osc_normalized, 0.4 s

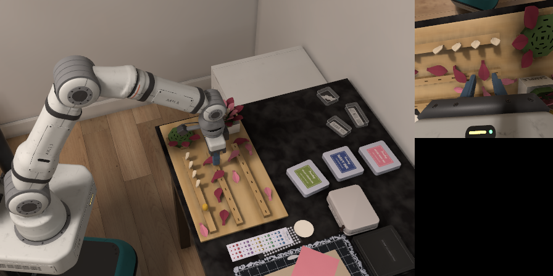R 555 211 45, 3 2 -100, -36 93 1, 36. Base. Camera 642 -741 1258, -7 64 -76, 100 9 -2

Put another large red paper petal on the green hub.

[0.000, 0.001, -0.048, 0.002, -0.001, 0.004, 0.35, 0.000, 0.000, 0.000]
